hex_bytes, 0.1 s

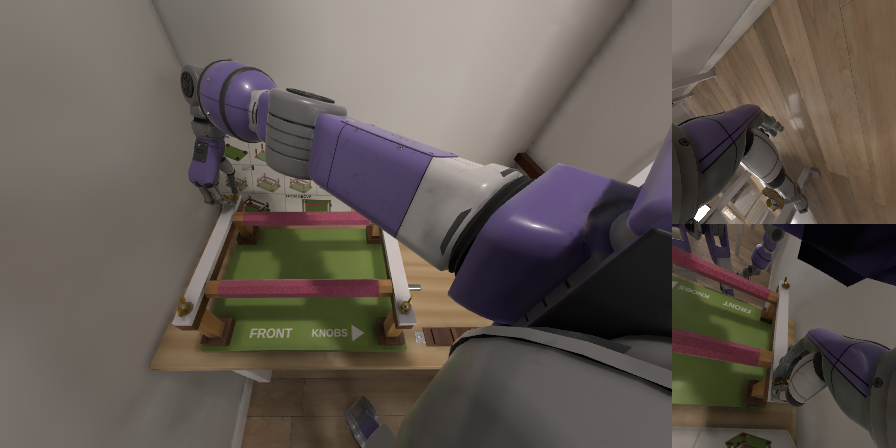R -257 371 406, 7 98 17, -36 18 -91, 17, tips 15 31 124, 23 63 125, 6 63 125, -10 40 66. L -11 843 -447, 92 40 -7, 33 -64 69, 96, tips 15 12 123, 21 -106 124, 4 -106 125, -13 -107 122. Base. Head -40 50. Camera 1327, 0 76 65, 100 0 0

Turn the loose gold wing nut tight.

80080080080C817899D23800800800800800800800800800800800800800800800800800800000800800800800800800800800800800800800800800800800800
